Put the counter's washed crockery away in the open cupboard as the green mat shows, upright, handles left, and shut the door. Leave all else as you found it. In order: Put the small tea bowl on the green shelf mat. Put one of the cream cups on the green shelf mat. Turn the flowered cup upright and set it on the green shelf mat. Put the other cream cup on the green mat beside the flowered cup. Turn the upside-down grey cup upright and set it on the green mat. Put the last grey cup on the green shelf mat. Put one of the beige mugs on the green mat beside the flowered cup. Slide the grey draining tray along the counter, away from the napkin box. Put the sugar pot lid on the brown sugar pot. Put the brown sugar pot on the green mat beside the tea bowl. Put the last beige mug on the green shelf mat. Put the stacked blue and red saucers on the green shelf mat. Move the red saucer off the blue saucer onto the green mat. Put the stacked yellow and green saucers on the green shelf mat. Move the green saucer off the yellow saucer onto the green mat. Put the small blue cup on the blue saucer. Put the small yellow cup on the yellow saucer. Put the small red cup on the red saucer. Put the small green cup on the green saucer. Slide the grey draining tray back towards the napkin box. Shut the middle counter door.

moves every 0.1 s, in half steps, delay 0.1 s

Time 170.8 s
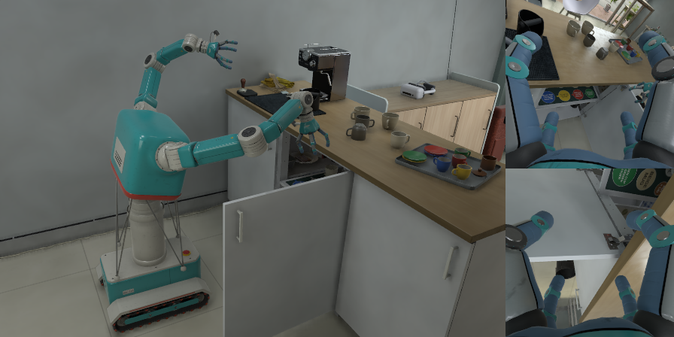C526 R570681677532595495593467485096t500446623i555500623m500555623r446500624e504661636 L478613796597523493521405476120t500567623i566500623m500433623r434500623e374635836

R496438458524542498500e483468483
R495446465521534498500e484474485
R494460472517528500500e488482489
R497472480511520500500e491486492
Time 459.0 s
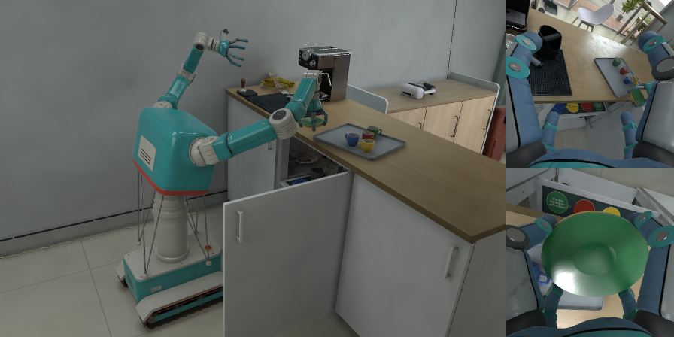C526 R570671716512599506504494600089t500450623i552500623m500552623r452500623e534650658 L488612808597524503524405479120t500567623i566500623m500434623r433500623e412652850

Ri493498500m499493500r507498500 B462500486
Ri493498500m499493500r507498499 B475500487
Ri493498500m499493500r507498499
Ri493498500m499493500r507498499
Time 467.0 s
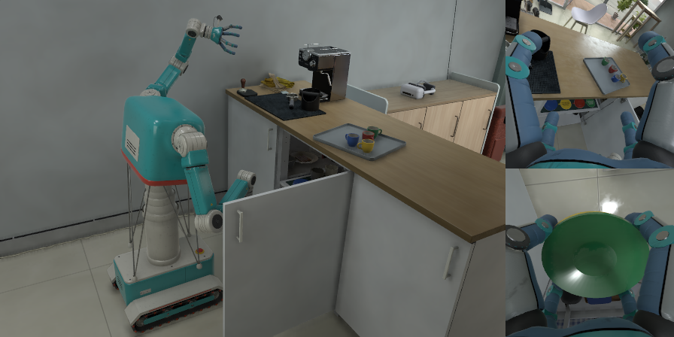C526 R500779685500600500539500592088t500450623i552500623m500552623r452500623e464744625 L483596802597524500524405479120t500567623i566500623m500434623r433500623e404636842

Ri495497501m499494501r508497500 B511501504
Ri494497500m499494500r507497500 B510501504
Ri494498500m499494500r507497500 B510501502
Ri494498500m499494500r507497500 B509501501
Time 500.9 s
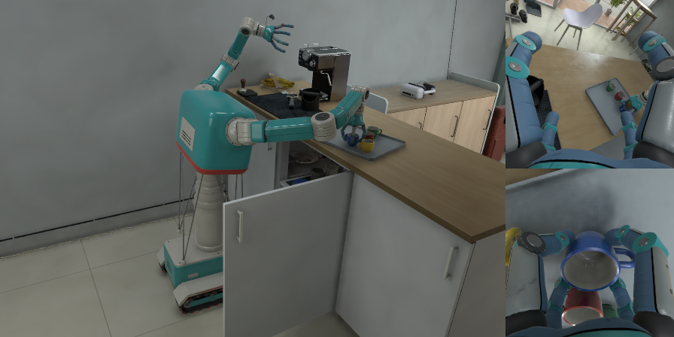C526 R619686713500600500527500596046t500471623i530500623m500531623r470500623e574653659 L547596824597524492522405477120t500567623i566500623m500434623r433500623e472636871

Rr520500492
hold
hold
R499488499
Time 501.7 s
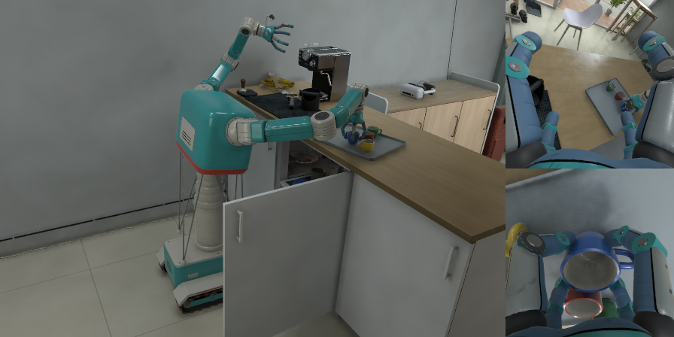C526 R619683713504600501527498596045t500472623i529500623m500530623r471500623e574651658 L547596824597524492522405477120t500567623i566500623m500434623r433500623e472636871

R483446495508502472500
R472448492508502469500
R463452489507500470500
R459462488507500476500
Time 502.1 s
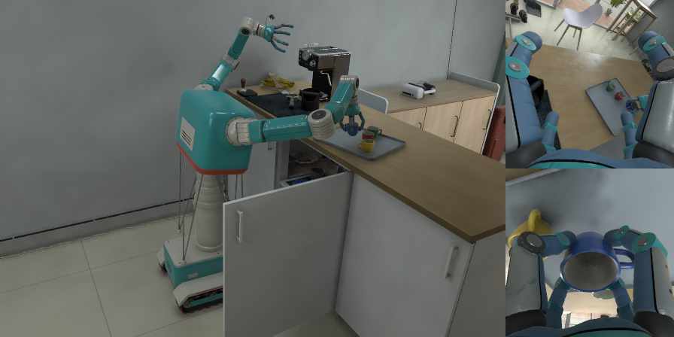C526 R616672712524597506526488596045t500472623i529500623m500530623r471500623e570647650 L547596824597524492522405477120t500567623i566500623m500434623r433500623e472636871

R463472489505500483500
R476484493503500491500
hold
hold
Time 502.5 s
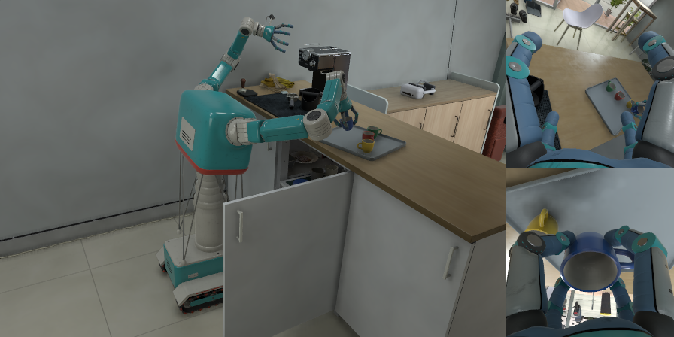C526 R609666710537593509524481595045t500472623i529500623m500530623r471500623e565645643 L547596824597524492522405477120t500567623i566500623m500434623r433500623e472636871

hold
B499500500
B493500501
B482500504
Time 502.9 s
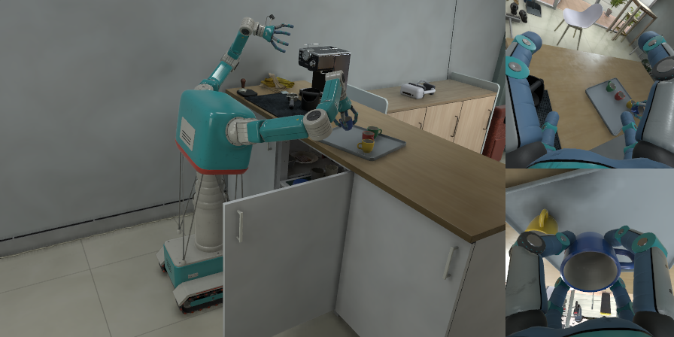C526 R609666710536593509524481595045t500472623i529500623m500530623r471500623e565645643 L547596824597524492522405477120t500567623i566500623m500434623r433500623e472636871

B470500506
B458500507
B449501510
B442501513
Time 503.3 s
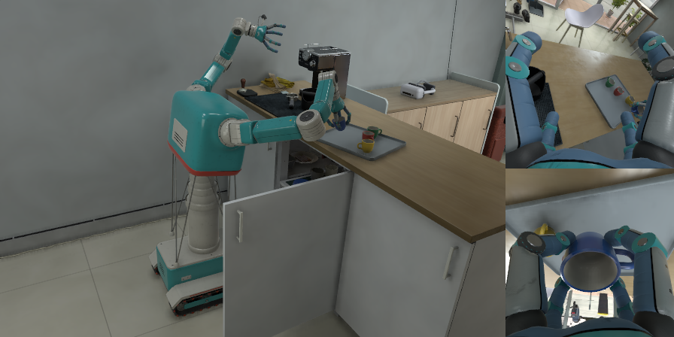C526 R599667708536593510522481596045t500472623i529500623m500530623r471500623e556645640 L534596820597524494522405477120t500567623i566500623m500434623r433500623e458636865

B437500517
B436501518
B438501517
B443501519
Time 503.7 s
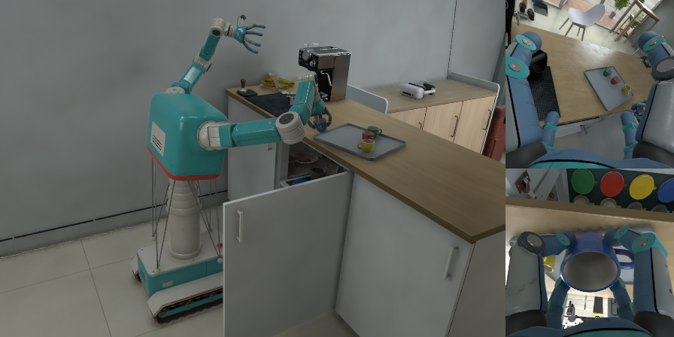C526 R576666700536593511519481596045t500472623i529500623m500530623r471500623e536645631 L508596810597524497523405478120t500567623i566500623m500434623r433500623e431636853

B450502519
B460502517
B471502518
B485502516
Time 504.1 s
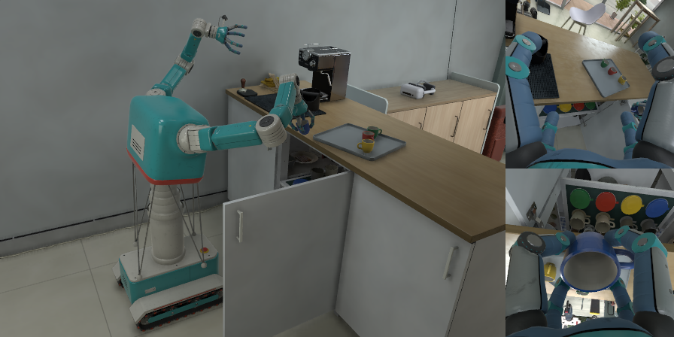C526 R557666693536593512517481597045t500472623i529500623m500530623r471500623e517645622 L486596801597524500523405478120t500567623i566500623m500434623r433500623e407636842

hold
hold
hold
hold
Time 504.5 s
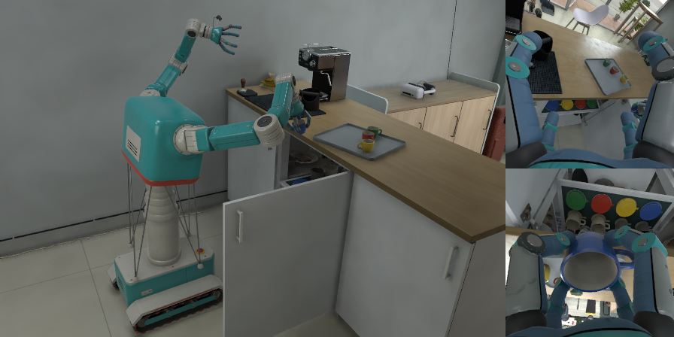C526 R556667696535593513514481597045t500472623i529500623m500530623r471500623e518645624 L483596802597524502524405479120t500567623i566500623m500434623r433500623e403636841

hold
hold
B500500500
R499498501
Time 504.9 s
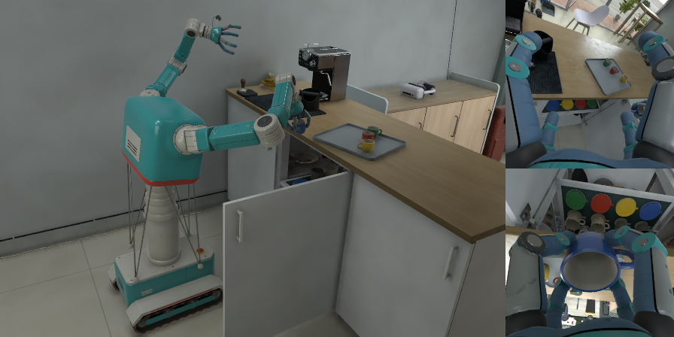C526 R555667696535593513514481597045t500472623i529500623m500530623r471500623e519645624 L482596802597524502524405479120t500567623i566500623m500434623r433500623e402636841

R499504507500498500500
R503514517503494500500
R505524527503492500500e513522515
R503532537503490500500e519536521 L497496497
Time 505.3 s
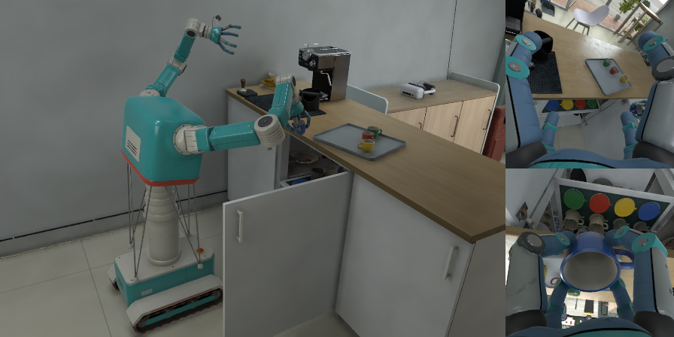C526 R556668698535593514512480597045t500472623i529500623m500530623r471500623e519646625 L482596802597524502524405479120t500567623i566500623m500434623r433500623e402636841

R505544547506488500500e522544527
R504554554506486500500e523554531
R500566561506484500500e523568539
R496576571507482501500e522582543
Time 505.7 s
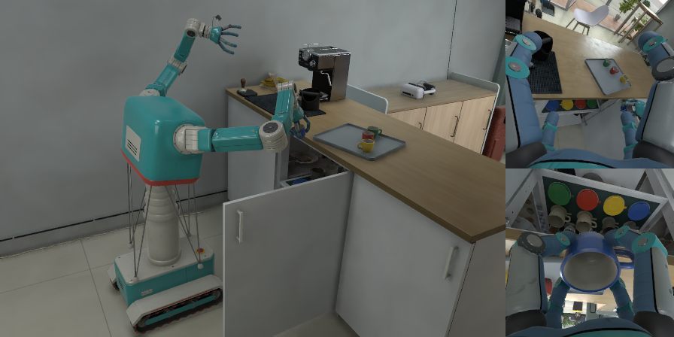C526 R557678707533592520504477597045t500472623i529500623m500530623r471500623e524655631 L482596802597524502524405479120t500567623i566500623m500434623r433500623e402636841

R491584575510482501500e518592551
R483590575510484501500e509604551
R477592573510486501500e500610555
R470596571509488503500i480501492r519501493e488618555
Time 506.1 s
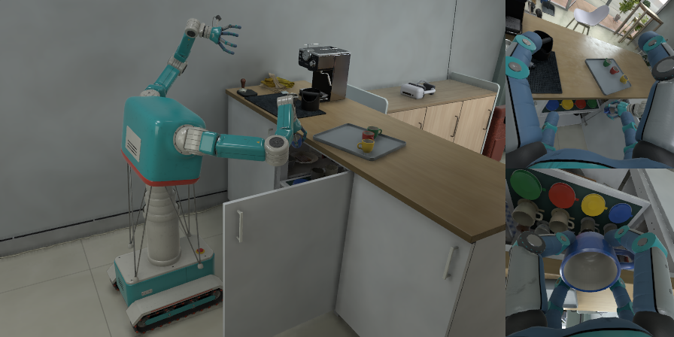C526 R555696723529591530492471596045t500472623i529500623m500530623r471500623e527674641 L482596802597524502524405479120t500567623i566500623m500434623r433500623e402636841

R466598564510492504500e475622554
R464596554511500503500e461626549
R463594544513506501500e447626543
R464594532511512503500e430626538
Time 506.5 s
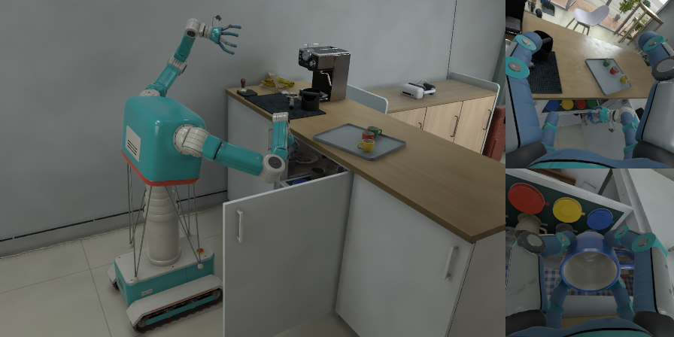C526 R549718738525589538488464593045t500472623i529500623m500530623r471500623e522700653 L482596802597524502524405479120t500567623i566500623m500434623r433500623e402636841

R469592515511520503500e413624530
R474590495513526501500e401616519
R480584481511530500500e395602507
R484578468508530500500e394586503
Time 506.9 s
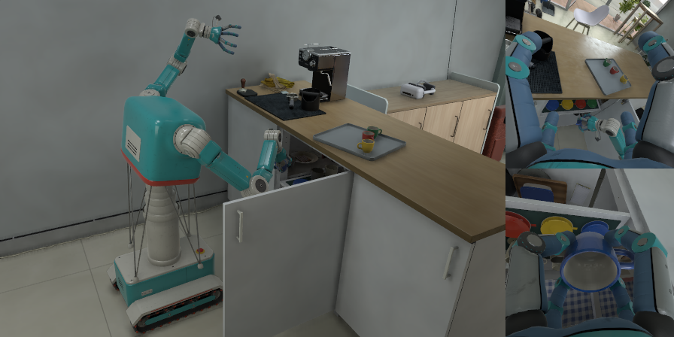C526 R542738742528586542501456590045t500472623i529500623m500530623r471500623e505727659 L482596802597524502524405479120t500567623i566500623m500434623r433500623e402636841

R487570459507530498500e395570499
R486566454507530498500e398558493
R486558454507526498500e404546493
R485552455506524500500e414536494
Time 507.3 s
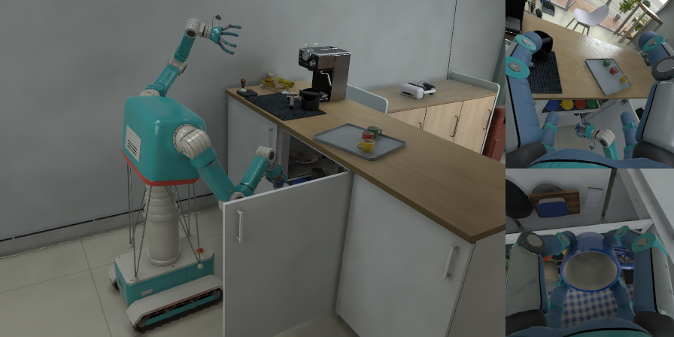C526 R539755733537584540521451584045t500472623i529500623m500530623r471500623e482743659 L482596802597524502524405479120t500567623i566500623m500434623r433500623e402636841

R485544458504520499500e425526494
R487536462504516499500e435518493
R488530469503514500500e446512495
R491522475501512499500t500513496i480501492r519501493e460508498
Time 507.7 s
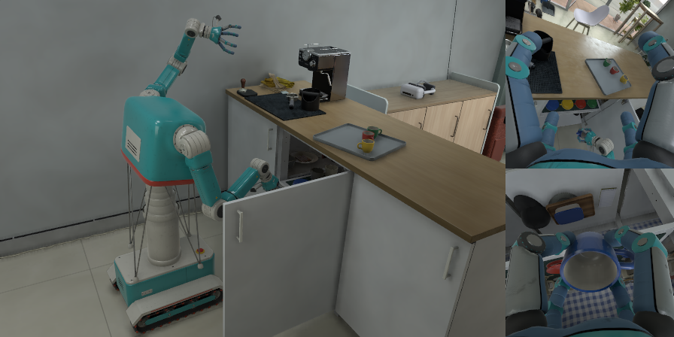C526 R537765724543582537533448579045t500472623i529500623m500530623r471500623e465749657 L482596802597524502524405479120t500567623i566500623m500434623r433500623e402636841

R494514483501508499500i480501492r519501493e472506498
R496506490i480501492r519501493e486502500
Rt500513495i480501492r519501493
Ri480501492r519501493
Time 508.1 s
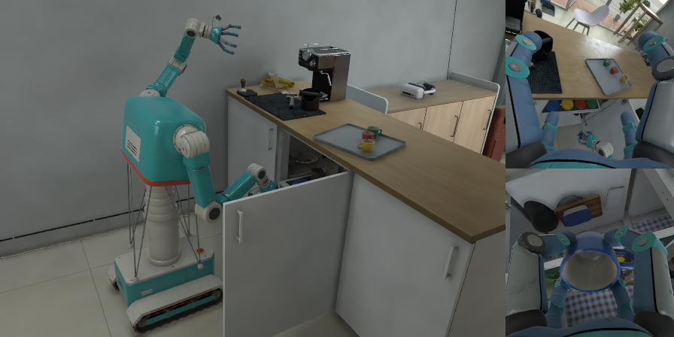C526 R535769720546582535538447576045t500472623i529500623m500530623r471500623e459750657 L482596802597524502524405479120t500567623i566500623m500434623r433500623e402636841

Ri480501492r519501493
Ri480501492r519501493
Ri480501492r519501493 B502500501
Ri480501492r519501493 B510500507
Ri480501492r519501493 B524500517
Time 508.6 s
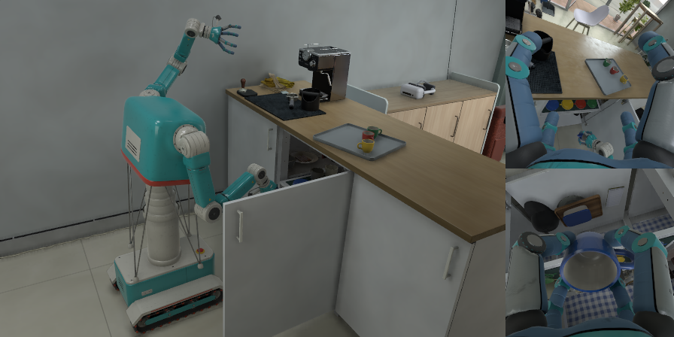C526 R535769720546582535538447576045t500472623i529500623m500530623r471500623e459750657 L482596802597524502524405479120t500567623i566500623m500434623r433500623e403636841

Ri480501492r519501493 B538501526
R500500503i480501492r519501493 L503500506 B549501533
R500498503i480501492r519501493 B556502537
Ri480501492r519501493 B558503536
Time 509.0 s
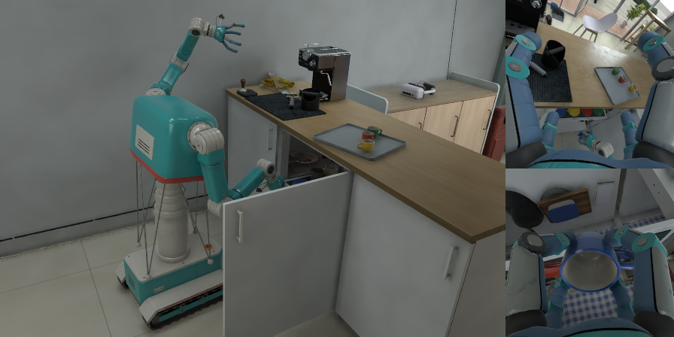C526 R546769739543582538531447578045t500472623i529500623m500530623r471500623e475750670 L487596816597524510526405481120t500567623i566500623m500434623r433500623e405636849

Ri480501492r519501493 B555504532
Ri480501492r519501493 B548505523
Ri480501492r519501493 B537506511
R499496496i480501492r519501493 L497496494 B522507495
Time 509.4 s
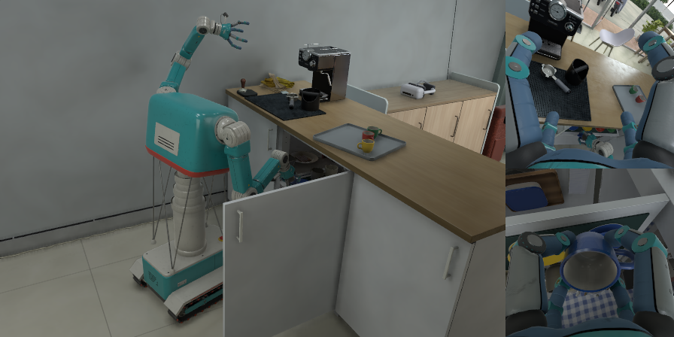C526 R561770771537582544520447582045t500472623i529500623m500530623r471500623e500750693 L491596840594524523528405485120t500567623i566500623m500434623r433500623e405636860

Ri480501492r519501493
Ri480501492r519501493
Ri480501492r519501493
Ri480501492r519501493
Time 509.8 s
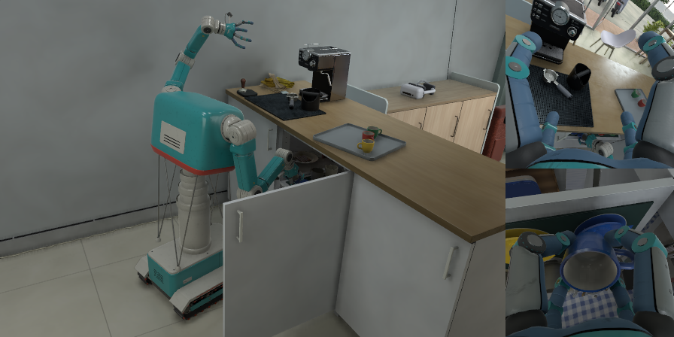C526 R565770773538582543521447582045t500472623i529500623m500530623r471500623e503750696 L496596842595524522528405484120t500567623i566500623m500434623r433500623e410636864

Ri480501492r519502493
Ri480501492r519502493
R499496499i480501492r519502493
Ri480502492r519502493
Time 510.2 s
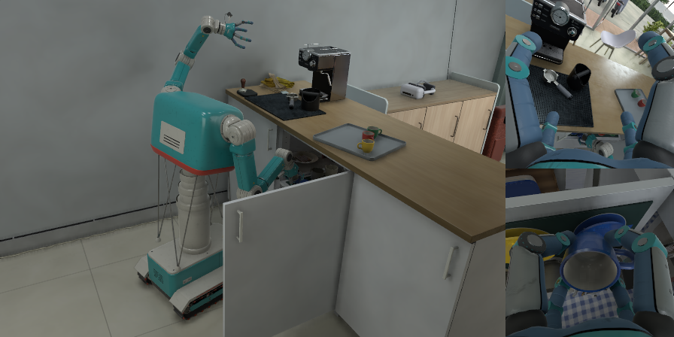C526 R565769773538582544521447582045t500472623i529500623m500530623r471500623e503750696 L496596842595524522528405485120t500567623i566500623m500434623r433500623e410636864

Ri480502492r519502493
Ri480502491r519502493
R501498504499500501500i480502491r519502493 B500500500
R510502515494500506500i480502492r519502493
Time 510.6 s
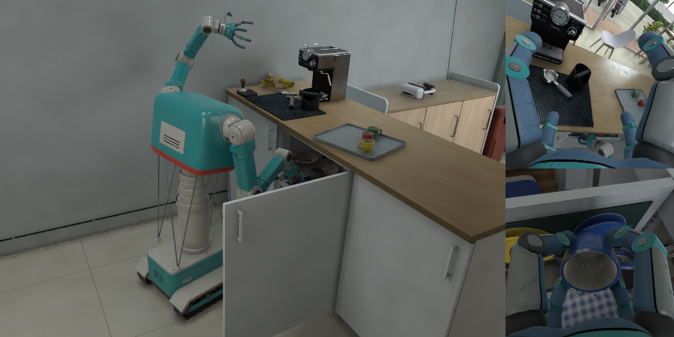C526 R565769773537582543521447582045t500472623i529500623m500530623r471500623e503750696 L496596842595524522528405485120t500567623i566500623m500434623r433500623e410636864

R519508527489500512500i480502492r519502493
R526514536482500516500i480502492r519502493
R529514542479500519500i480502492r519502493
R529512539478500520500i480502492r519502493
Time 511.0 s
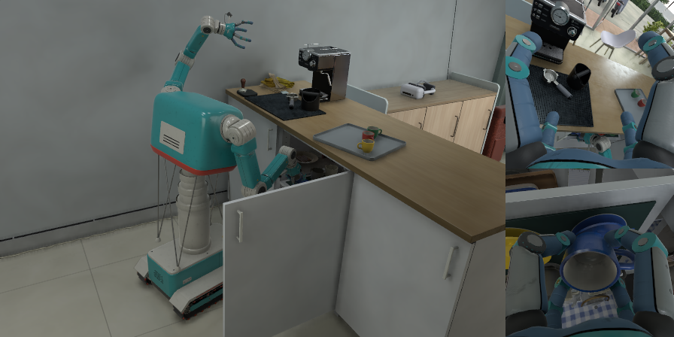C526 R568772778531588537525455586045t500472623i529500622m500530623r471500623e510748704 L496596842594524522528405485120t500567623i566500623m500434623r433500623e410636864

R526512534475500520500i480502492r519502493
R522508527475500520500i481502492r519502493
R519506521475500520500i481502492r519502493
R513504515476500519500i480502492r519502493
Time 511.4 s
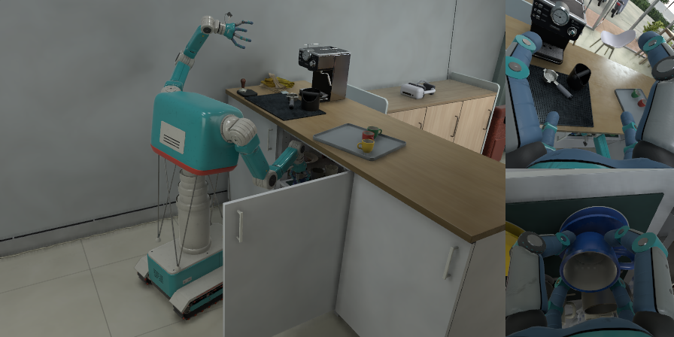C526 R574775786517597520530476592045t500472623i529500622m500530623r471500623e522739718 L496596842595524522528405485120t500567623i566500623m500434623r433500623e410636864

R510502513479500519500i480502492r519502493
R506504508483500514500i480502492r519502493
R504504504487500510500i480502492r519502493
R501502501492500506500i480502492r519502493
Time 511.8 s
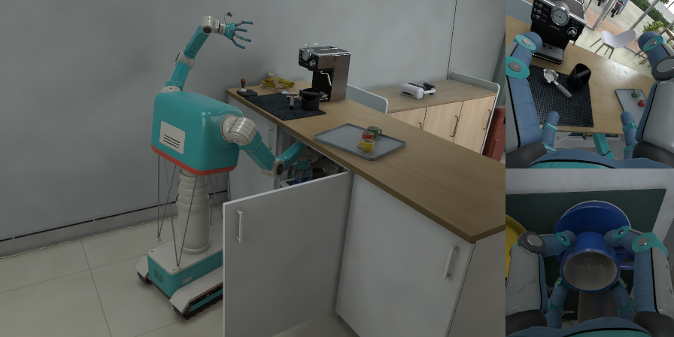C526 R576777788503600504532495595045t500472623i529500622m500530623r471500623e530730728 L496596842595524522528405485120t500567623i566500623m500434623r433500623e410636864

R501500501496500504500i480502492r519502493
Ri481502492r519502493
Ri481502492r519502493
Ri480502492r519502493
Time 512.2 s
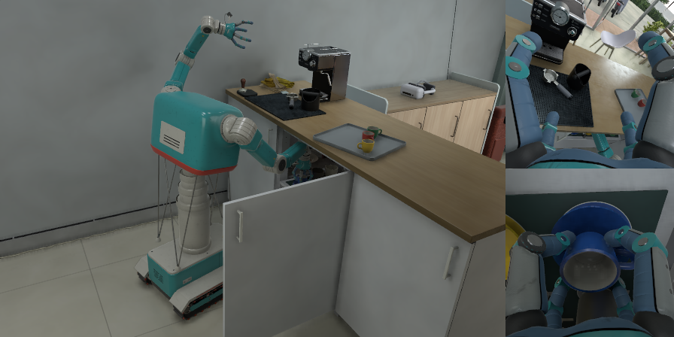C526 R576778789500600500532500595045t500472623i529500622m500530623r471500623e532727731 L496596842595524522528405485120t500567623i566500623m500434623r433500623e410636864

Ri480502492r519502493
R499498499i480502492r519502493
R499500499i481502492r519502493
R499504499i481502492r519502493
R499496499i481502492r519502493
Ri481502492r519502493
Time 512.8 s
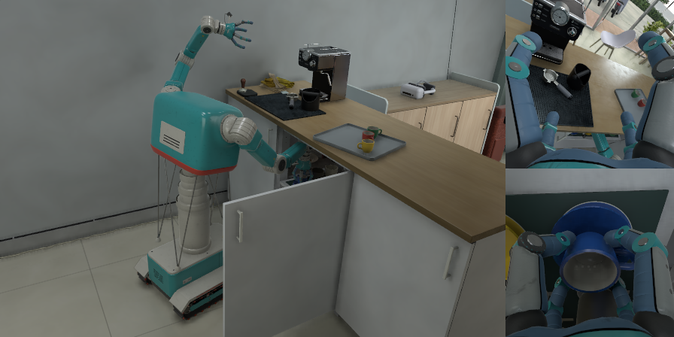C526 R576778789500600500532500595044t500472623i528500622m500530622r471500623e532727730 L496596842595524522528405485120t500567623i566500623m500434623r433500623e410636864

Ri481502492r519502493
Ri481502492r519502493
Ri481502492r519502493
Ri481502492r519502493
R500498500t500511496i482502493m500483494r517502494
Rt500505499i492501498m500492498r508501498
Rt500499500i501500500m500501500r499500500
Rt500498500i502500500m500502500r498500500
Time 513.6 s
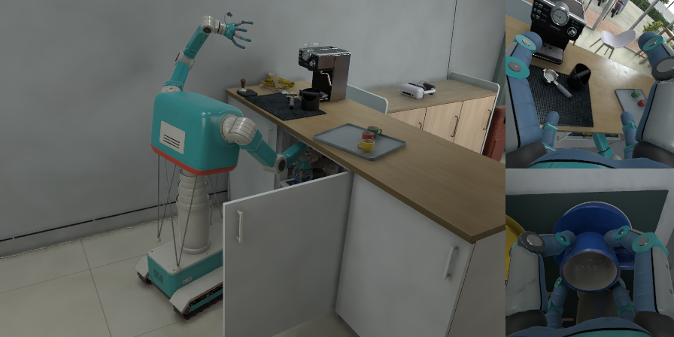C526 R576778789500600500532500595048t500470623i531500623m500532623r469500623e532727730 L496596842595524522528405485120t500567623i566500623m500434623r433500623e410636864

Rt500497500i503500500m500503500r497500500
Rt500497500i503500500m500503500r497500500
Rt500491500i509500500m500509500r491500500
Rt500491500r491500500
Ri507500500
hold
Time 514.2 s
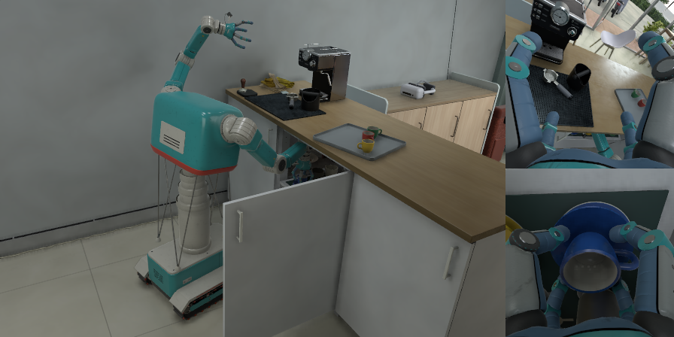C526 R576778789500600500532500595062t500462623i537500623m500538623r463500623e532727730 L496596842595524522528405485120t500567623i566500623m500434623r433500623e410636864

hold
R499496499504500496500t500499500i502500501
R499494499510500490500
R497492497517500486500
